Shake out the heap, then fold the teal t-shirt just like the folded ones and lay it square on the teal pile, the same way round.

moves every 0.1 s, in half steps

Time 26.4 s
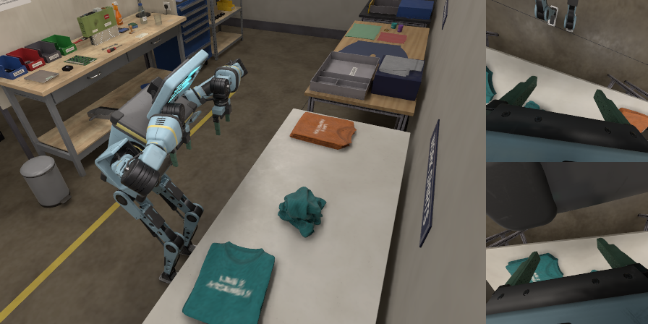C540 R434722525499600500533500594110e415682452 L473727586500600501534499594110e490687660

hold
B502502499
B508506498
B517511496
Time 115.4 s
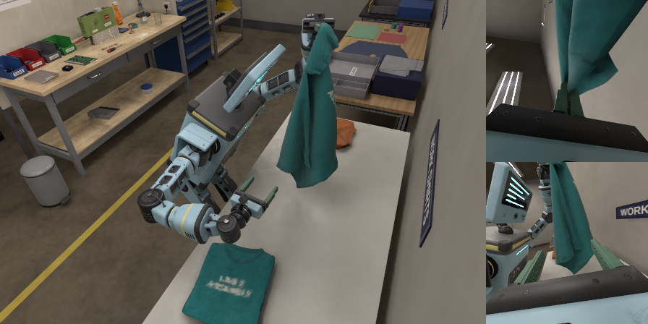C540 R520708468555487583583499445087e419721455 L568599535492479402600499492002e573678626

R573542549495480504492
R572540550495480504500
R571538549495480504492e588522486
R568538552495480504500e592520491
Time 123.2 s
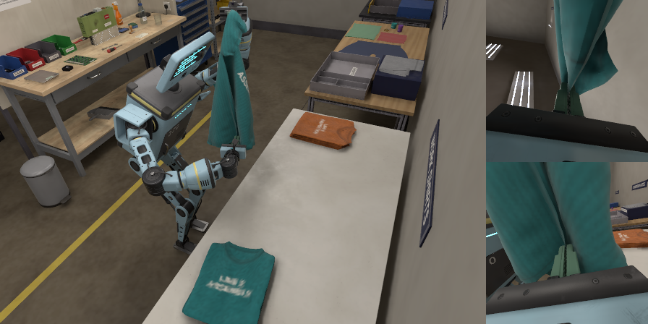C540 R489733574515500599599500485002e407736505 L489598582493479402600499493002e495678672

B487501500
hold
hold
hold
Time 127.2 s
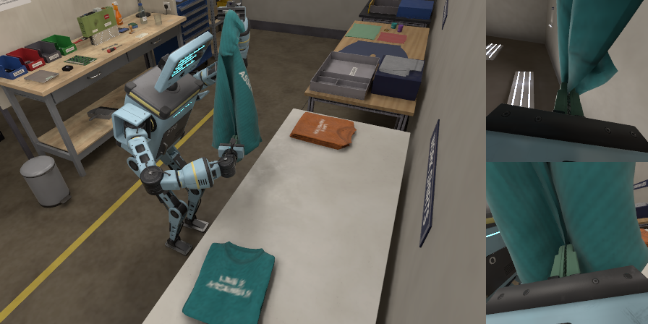C540 R488733575514500599599500486002e404736506 L488599583493479402600499493002e493678673

hold
hold
hold
hold
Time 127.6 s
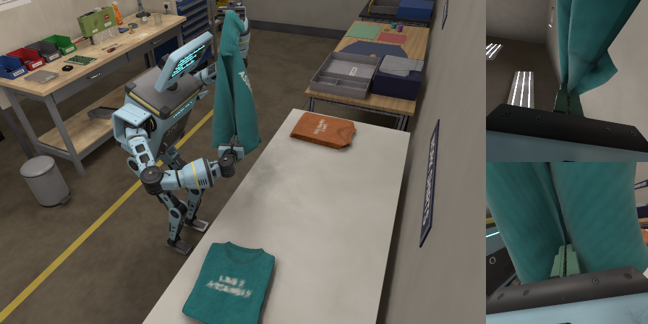C540 R488733575514500599599500486002e404736506 L488599583493479402600499493002e493678673

hold
hold
hold
hold
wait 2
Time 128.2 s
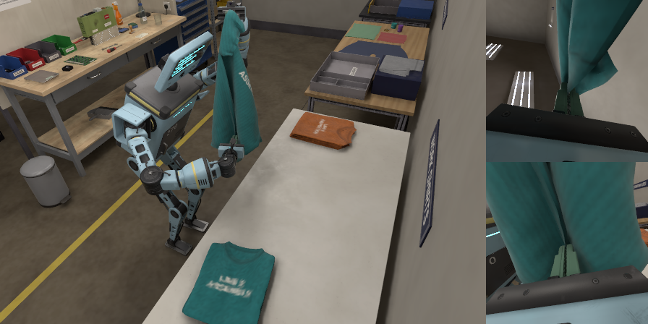C540 R488733575514500599599500486002e404736506 L488599583493479402600499493002e493678673

R494498498497502500500 L500500510501500498500
R486496495 L501502523504500498500
R472492491493504503500 L505502542508502499500
R461488485489508502500 L505506559513502499500
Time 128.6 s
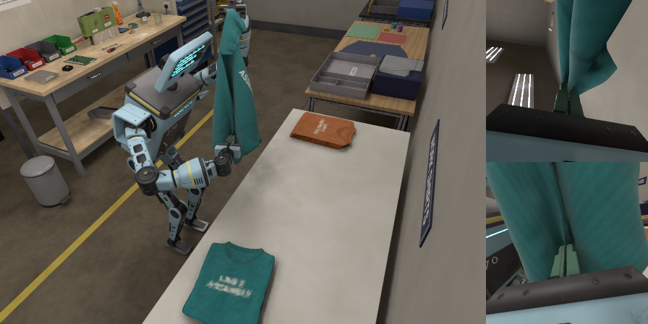C540 R484732573517504598599501483002e400734504 L489599590492484402600499492002e493678676

R452484481486510502500 L505510574516502499500
R447482478485510504500 L507514581517502497500
R448480476485510504500 L510518580518502498500
R451478476485510504500 L510520577518502498500
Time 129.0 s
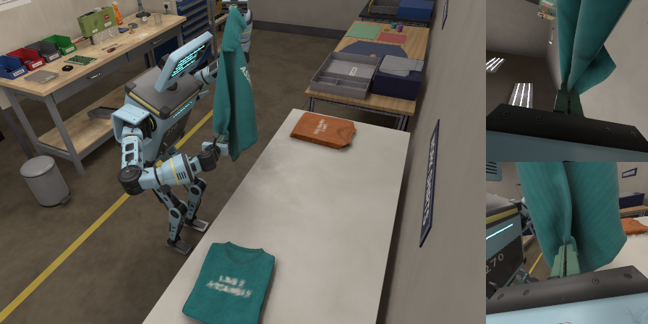C540 R473728568525516596597500475002e386728499 L490603607490497401600499490002e495677686

R453478477485510504500 L509522575518504498500
R455476474485512504500 L510524573518504498500e500496546
R459474474485512504500 L511528568518502498500
R461474473484510506500 L512530567518502498500
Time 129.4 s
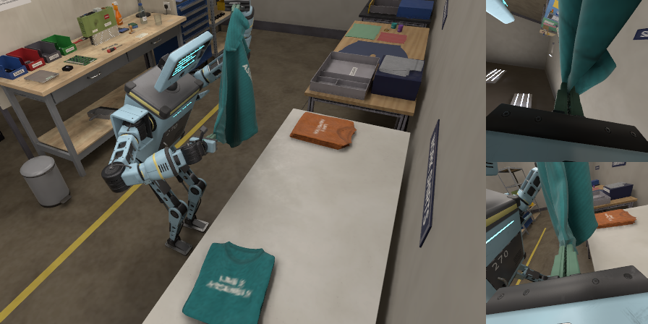C540 R464723563532526591594500467002e372722497 L492607621488509401599500488002e495677696

R463474469485510507500 L513538565518502498500
R462470466485510507500 L511548564519502497500
R462468466485510507500 L513558562518502495500
R465466466485510507500 L513562562517502497500
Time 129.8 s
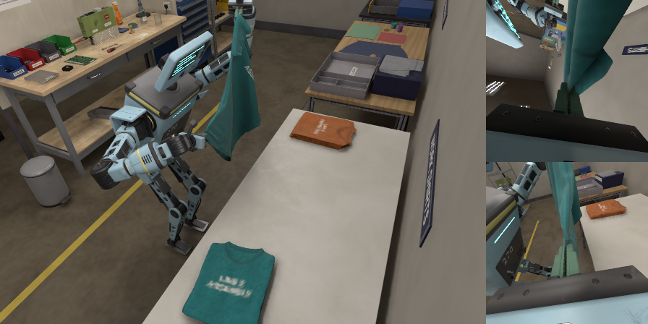C540 R456716556537538585592501460002e362718498 L495618635487522403599500487002e497681705

R467466467485510507500 L513568558518502498500
R470466469485512507500 L512572552519504497500e507534542
R474466474485512507500 L510574546519504497500e505538545
R478466480485510507500 L509574540518502498500e506536536
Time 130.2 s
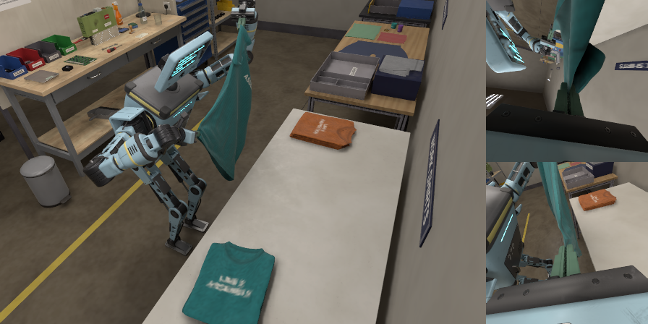C540 R449708549542550576587500451002e357715498 L498635648486537408599500485002e499689715

R483464483487510508500 L509572536517502497500e507536529
R486466488489510509500e500478503 L508572530518502495500e504538529
R488466489487510508500 L508574527518502495500e502536533
R487464491487512508500 L506576526517502497500
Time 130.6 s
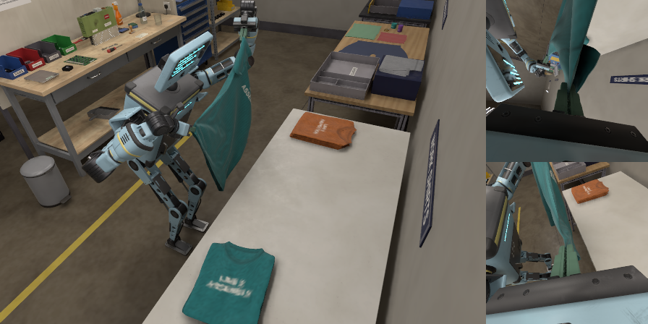C540 R446701546544559568584501446002e357710499 L499650654486547413599500484002e500698722

R487464491489512509500 L506580526518502498500
R489464492489510509500 L507582525518502498500
R491464491487510508500 L505582521517502497500
R493466493488510506500 L506582516517504497500
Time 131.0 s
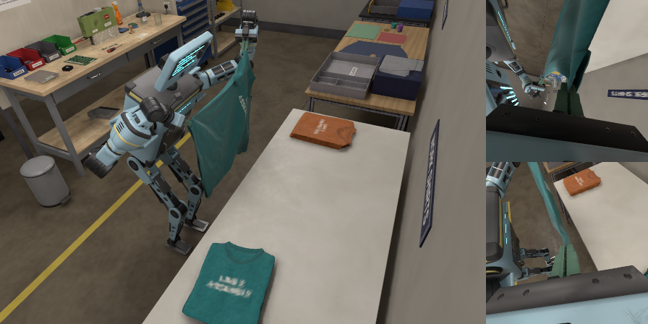C540 R443692544545569557579500438002e360705499 L501670660485559421598500482002e499708729

R495468494490510508500 L504576512517504497500
R498472496491508506500 L501566508514502498500e487530532
R498480499494506505500 L501548506509500497500
R498486499 L500528503
